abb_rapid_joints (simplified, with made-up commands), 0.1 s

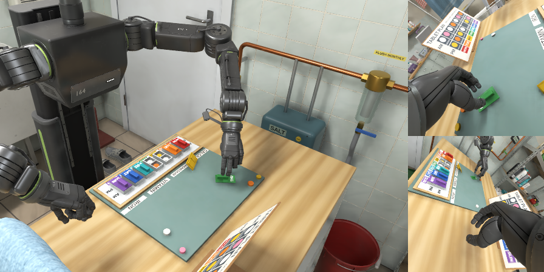R joints 117 81 -123 103 -60 56 131, 465 -344 128, 1 0 -100, 50 86 1, 23, tips 12 21 104, 19 57 105, 5 58 106, -9 34 55, -18 33 50. L joints 93 36 -110 88 95 -34 -3, 584 84 54, 0 0 -100, -61 79 0, 22, tips 12 -22 105, 20 -57 105, 5 -57 105, -8 -34 55, -18 -33 50. Torso joints 697. Base. Camera 967 -589 699, -47 68 -57, 80 60 5
T_ROB_R: MoveAbsJ [117.5,80.8,-122.9,102.9,-59.8,55.9,130.8], v10, fine, tool0;
T_ROB_R: g_MoveTo 23.4;
T_ROB_R: Set_thumb [12.5,21.4,104.5];
T_ROB_R: Set_index [19.4,57.0,105.0];
T_ROB_R: Set_middle [4.9,57.7,105.6];
T_ROB_R: Set_ring [-8.6,34.3,55.0];
T_ROB_R: Set_little [-18.2,32.5,49.8];
T_ROB_L: MoveAbsJ [93.1,35.8,-110.3,87.7,95.2,-34.3,-2.6], v10, fine, tool0;
T_ROB_L: g_MoveTo 22.3;
T_ROB_L: Set_thumb [12.4,-21.7,104.9];
T_ROB_L: Set_index [19.6,-56.7,105.4];
T_ROB_L: Set_middle [4.9,-56.6,105.4];
T_ROB_L: Set_ring [-8.3,-34.0,55.4];
T_ROB_L: Set_little [-18.0,-33.0,50.3];
Set_torso [697.4];
Set_base [0.0,0.0,0.0];

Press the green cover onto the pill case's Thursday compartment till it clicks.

T_ROB_R: g_MoveTo 23.8;
T_ROB_R: Set_thumb [12.6,21.4,104.5];
T_ROB_R: Set_middle [4.9,57.5,105.6];
T_ROB_R: Set_ring [-8.6,34.3,55.1];
T_ROB_R: Set_little [-17.4,32.6,49.2];
T_ROB_L: MoveAbsJ [91.0,35.2,-110.6,86.3,94.3,-32.7,-3.2], v100, fine, tool0;
T_ROB_L: g_MoveTo 22.1;
T_ROB_L: Set_thumb [12.6,-22.5,104.4];
T_ROB_L: Set_index [19.5,-56.6,105.4];
T_ROB_L: Set_middle [4.9,-56.7,105.4];
T_ROB_L: Set_ring [-8.3,-34.0,54.7];
T_ROB_L: Set_little [-17.6,-32.7,49.8];
Set_base [-0.1,0.0,0.0];
